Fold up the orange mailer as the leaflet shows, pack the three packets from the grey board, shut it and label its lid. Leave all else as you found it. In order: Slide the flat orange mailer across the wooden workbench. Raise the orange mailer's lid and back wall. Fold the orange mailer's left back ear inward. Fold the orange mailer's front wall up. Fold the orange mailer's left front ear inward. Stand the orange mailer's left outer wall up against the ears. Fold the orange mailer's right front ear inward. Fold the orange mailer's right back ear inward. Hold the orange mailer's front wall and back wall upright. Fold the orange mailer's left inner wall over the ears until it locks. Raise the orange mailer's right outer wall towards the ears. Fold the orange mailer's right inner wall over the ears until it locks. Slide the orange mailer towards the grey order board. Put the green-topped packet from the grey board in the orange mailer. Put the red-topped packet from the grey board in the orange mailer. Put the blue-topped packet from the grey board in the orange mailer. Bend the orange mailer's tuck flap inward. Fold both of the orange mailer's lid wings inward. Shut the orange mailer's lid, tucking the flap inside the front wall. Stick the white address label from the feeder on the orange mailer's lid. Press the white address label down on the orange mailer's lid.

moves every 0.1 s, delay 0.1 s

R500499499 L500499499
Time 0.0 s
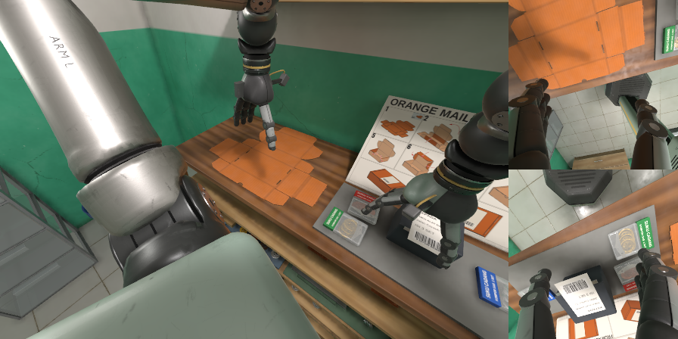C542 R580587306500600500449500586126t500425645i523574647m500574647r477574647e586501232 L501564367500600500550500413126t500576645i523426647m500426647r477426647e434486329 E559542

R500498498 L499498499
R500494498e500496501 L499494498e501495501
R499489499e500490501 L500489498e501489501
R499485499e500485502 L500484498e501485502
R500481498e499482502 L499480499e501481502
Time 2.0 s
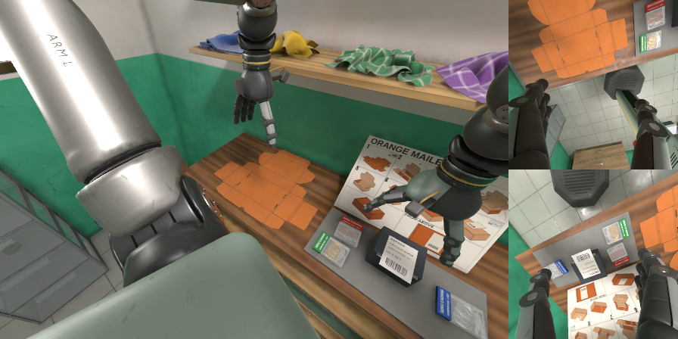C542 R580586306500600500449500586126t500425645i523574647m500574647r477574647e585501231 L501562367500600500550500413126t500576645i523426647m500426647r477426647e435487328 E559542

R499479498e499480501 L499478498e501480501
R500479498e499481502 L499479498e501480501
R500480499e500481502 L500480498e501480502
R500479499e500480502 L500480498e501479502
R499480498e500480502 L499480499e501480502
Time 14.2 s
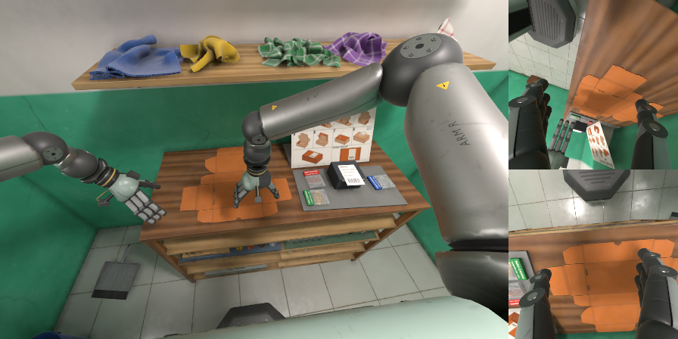C548 R502638348500600500401500489126t500425645i523574647m500574647r477574647e563526329 L415637343550587506463515592126t500576645i523426647m500426647r477426647e362544269 E493548

hold
hold
hold
R490510511 L497501511t500496500i500504500m500504500r500504500
R479521524e467518505 L493504523t500493500i500507500m500507500r500507500
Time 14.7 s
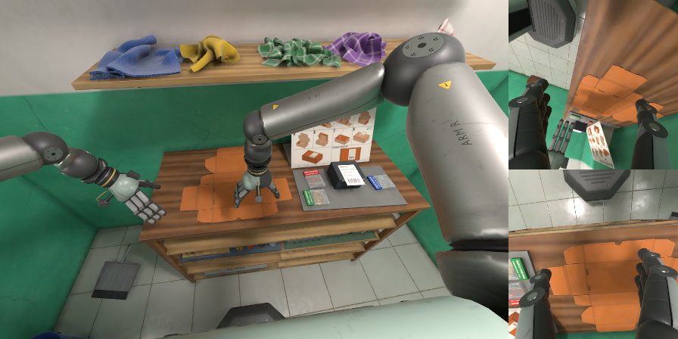C548 R502638349500600500401500489126t500425645i523574647m500574647r477574647e563526329 L415637343550587506463515592126t500576645i523426647m500426647r477426647e362544269 E493548

R473527531 L490506531t500490500i500510500m500510500r500510500
R471528533500499500500 L489507532500499500500t500489500i500510500m500510500r500510500
R471528532 L491505527t500490500i500511500m500511500r500511500
R473527530e459542497 L494502520t500492500i500511500m500511500r500511500
R480529523e465546495 L498500509t500494500i500511500m500511500r500511500
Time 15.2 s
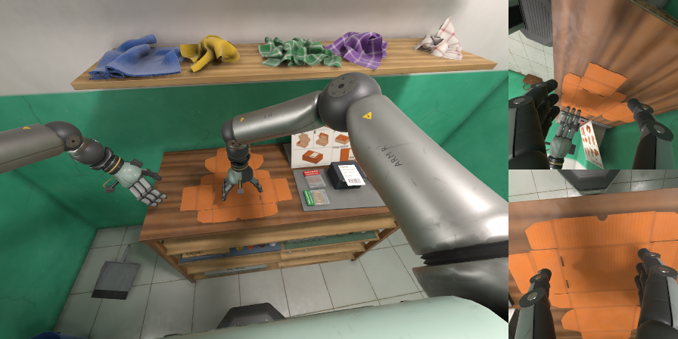C548 R486653366500600499401500488126t500425645i523574647m500574647r477574647e542540330 L410640359550586506463515591103t500562645i523441647m500441647r477441647e369545281 E493548

R488531514e473545492 L500499502500500501500t500495500i500511500m500511500r500511500
R495530506e481540493 Lt500494500i500511500m500511500r500511500
R500527501 Lt500493499i500511500m500511500r500511500
R502515499 Lt500491499i500511500m500511500r500511500
R502504499 Lt500490500i500512500m500512500r500512500
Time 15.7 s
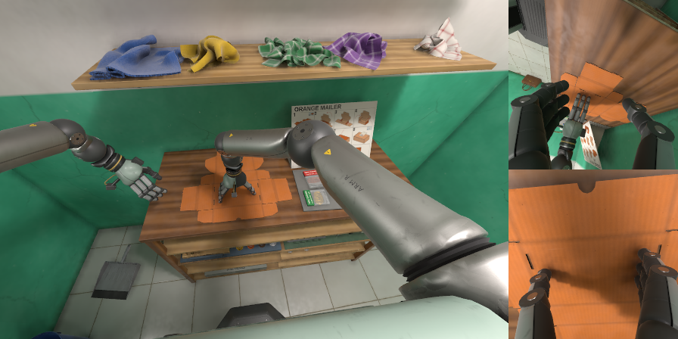C548 R481669372500600499401500488126t500425645i523574647m500574647r477574647e530560327 L409641361549587506463515592079t500554645i523457647m500457647r477457647e371545284 E493548

Lt500490500i500505500m500505500r500505500
Lt500490500i500505500m500505500r500505500
Lt500490500i500504500m500504500r500504500
Lt500490500
Lt500499500i500502500m500502500r500502500
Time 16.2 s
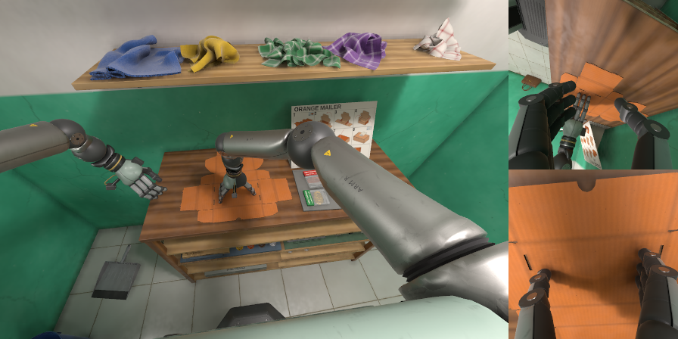C548 R481669372500600500401500488126t500424645i523574647m500574647r477574647e530561327 L409641361549587506463515592057t500541645i523466647m500466647r477466647e371545285 E493548

Lt500495499i500504499m500504499r500504499
R502503498 Lt500488497i500507498m500507498r500507498
R502504498 Lt500496500i500500499m500500499r500500499
R502505498 Lt500497500i500499500m500499500r500499500
Lt500502501i500496501m500496501r500496501
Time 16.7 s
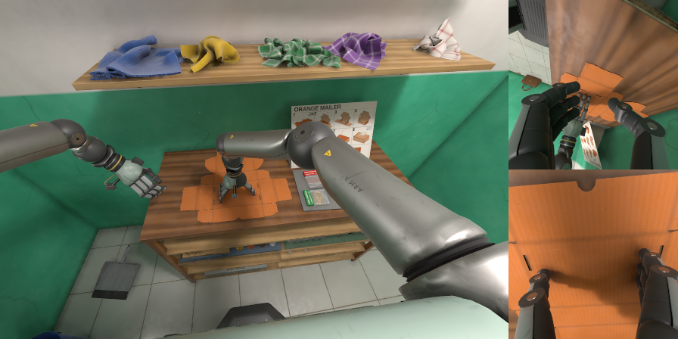C548 R481670373499600500401499488126t500424645i523574646m500574646r477574646e530561328 L409641361549587506463515592043t500532644i523471646m500471646r477471646e371545285 E493548

R502506498
R502506497
R503506491
R504506484
R504506477r500499501 L502499499
R505506474t500502501m500498501
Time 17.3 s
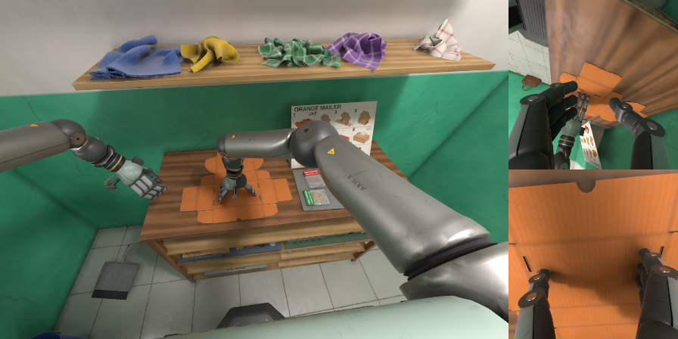C548 R481670371499600501401499488126t500423644i523575646m500575646r477575646e533561328 L409641361549587506463515591047t500534645i523468647m500468647r477468647e371545285 E493548

R505506473i500498501r500498501
R505506475r500497501
R505507475t500503502i500497501
R506507474t500504502m500497501r500497501
R506507474r500497501
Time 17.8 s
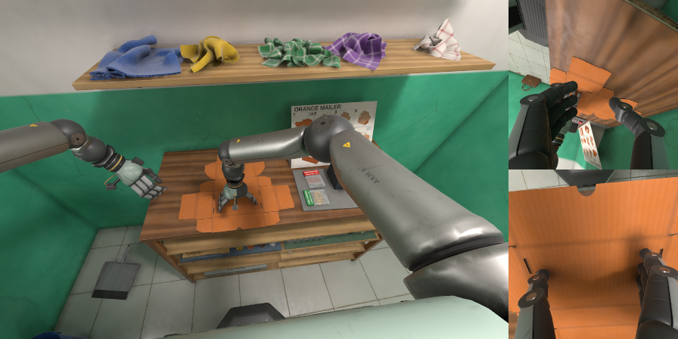C548 R482670360499600501401499488126t500422644i523575646m500575646r477575646e540559331 L409641361549587506463515591048t500534645i523468647m500468647r477468647e371545285 E493548

R506507474t500505502i500497501r500497501
R506507474t500506502i500497502m500497501
R506507474r500496501
R505507474t500506502i500496502
R505507476t500506503m500496502
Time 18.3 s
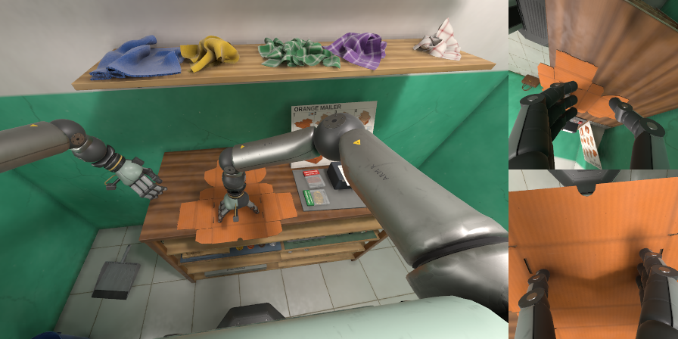C548 R484670349499600501401499488126t500423644i523576646m500575646r477575646e545559331 L409641361549587506463515592048t500534645i523468647m500468647r477468647e371545285 E493548

R505507483t500507503i500495502r500496502
Rm500496502r500496502
Rt500508503i500495502
Ri500494502
R503505494m500495502 L502499500499499499500
R503497494500499499500t500508503r500495502 L505502504496492491500
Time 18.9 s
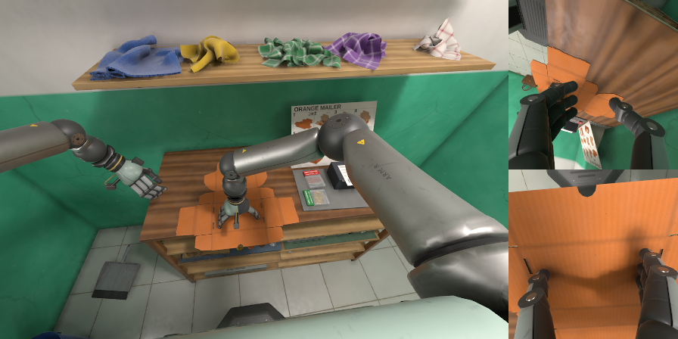C548 R484670344499600501401499488126t500423644i523575646m500575646r477575646e547559332 L409641361549587506463515591048t500534645i523468647m500468647r477468647e371545285 E493548

R503489492502499499500i500494502 L510505508492484483500
R504487486510499501500m500497501r500498501 L512508510489480478500
R505489477518498503500t500498499i500502499m500502499r500502499 L514507511489478476500
R507492467525498505500t500495499i500504499m500503499r500503499e498494500 L516508511489477476500
R507494463528498505500r500503499e479500498 L515507510489477476500
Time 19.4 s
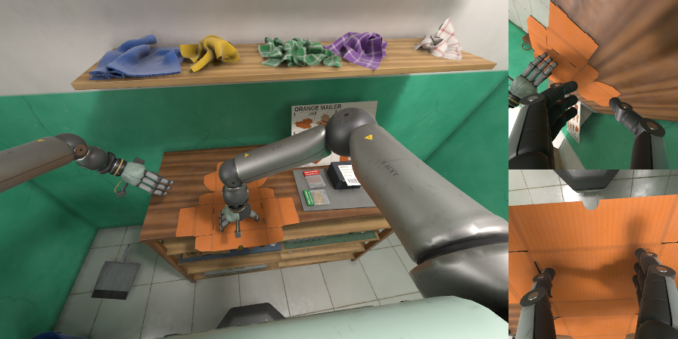C548 R486666337498599515401500486123t500430647i523570648m500571648r477571648e550556332 L415644366572569511447543573048t500534645i523468647m500468647r477468647e371558284 E493548

R505498469523497505500t500497499m500502499 L515508510488477475500
R502503481516498504500t500499499 L515509511488477476500
R502508491508499502500 L516509512489478476500
R502511496 L517509511490480478500
R502513499 L519514508493484484500
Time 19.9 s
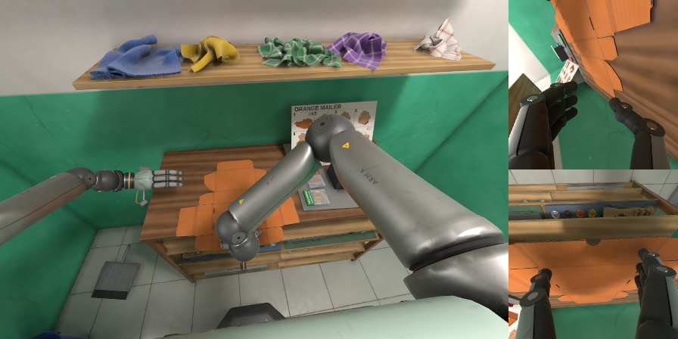C548 R488666325489587548402498482126t500425645i523574647m500574647r477574647e540560330 L424649373586538534451580535048t500534645i523468647m500468647r477468647e372580277 E493548

R501511499 L521519505496490491500
R501507499 L520523503499495495500
L517521502
L511512501
Ri500500499 L505503500
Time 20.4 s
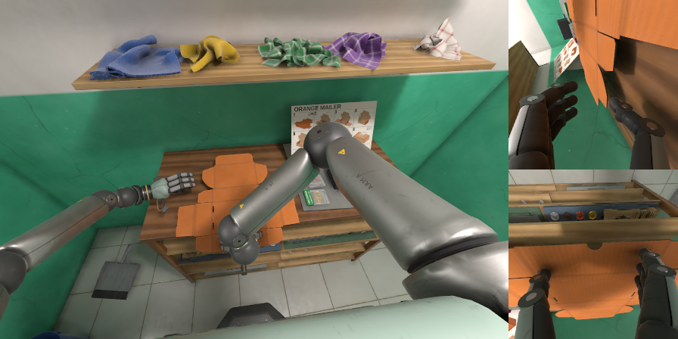C548 R487671325489587548402498483126t500424645i523574647m500574647r477574647e540563330 L433659376585526546461590521048t500534645i523468647m500468647r477468647e378594274 E493548

hold
L501499498
Ri500499500
R501500500501500500500 L502500499
R500502502 L505502499500501501500
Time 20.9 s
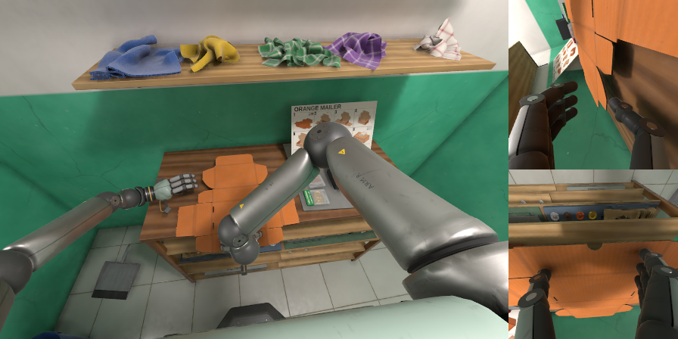C548 R488670325489587548402498482126t500424645i523575646m500574647r477574647e540563330 L434660376585526546461590521048t500534645i523468647m500468647r477468647e379595274 E493548

R499503503501501500500i500499501 L508503498500502500500
R499502502501501500500i500499501 L509503499500502500500
L508503499
L504501499
R501500499
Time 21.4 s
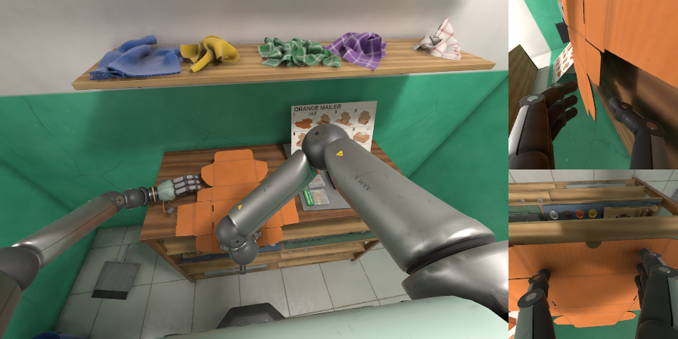C548 R487671326490587549401498483126t500424644i523574646m500574647r477574647e539564330 L437662376586526544461590522048t500534645i523468647m500468647r477468647e380596276 E493548

Rt500501501
hold
L506499500500502500500
L521499502500505500500
L534498504500508500500
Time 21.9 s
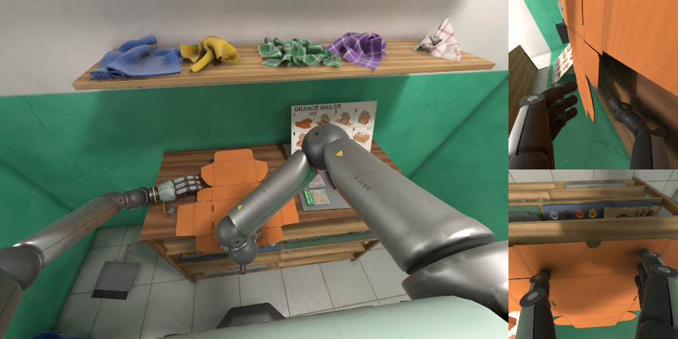C548 R487671326490586549401498483126t500424645i523574647m500574647r477574647e539564330 L438663376586526543462590523048t500534645i523468647m500468647r477468647e381596277 E493548

L539498504500509500500
Rt500502501 L536499503500508501500
L532499502500507501500
R501497501501500501500t500501500 L524499502500506500500
R500490504503500501500t500501500e499493501 L513499501
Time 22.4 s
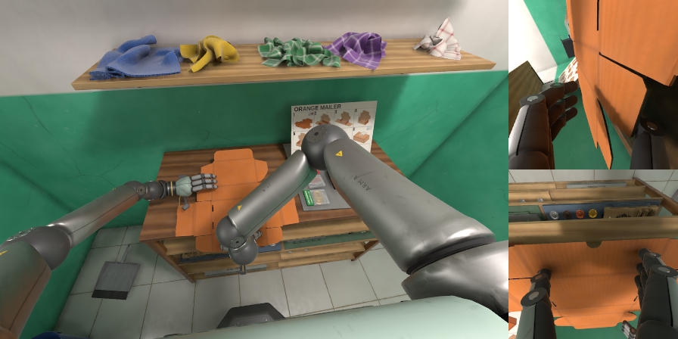C548 R487671326490586549401498483126t500424645i523574647m500574647r477574647e538564329 L456662378592526530465590528048t500534645i523468647m500468647r477468647e390596288 E493548

R500484507504500501500i500499501e498489501
R499482508505500501500e498488502
R499483511507500502500t500499500i500500501e497490500
R498487520512499503500i500500499
R498492526515500503500i500500499
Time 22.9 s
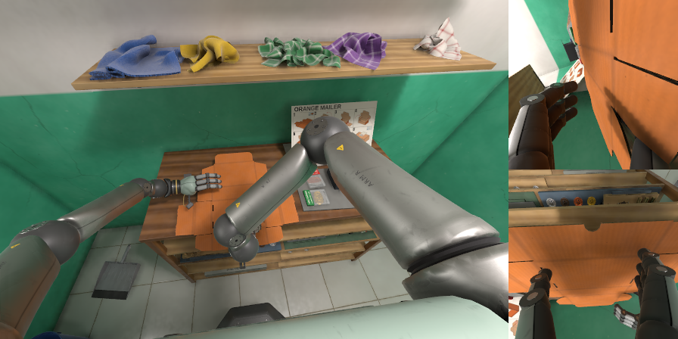C548 R486664331488582556401497483126t500425645i523574647m500574647r477574647e537559330 L460662378593526527467590529048t500534645i523468647m500468647r477468647e393595290 E493548

R498496528515500503500
R498501525512500503500
R499506519507500502500
R500508511
R500504504e505502501
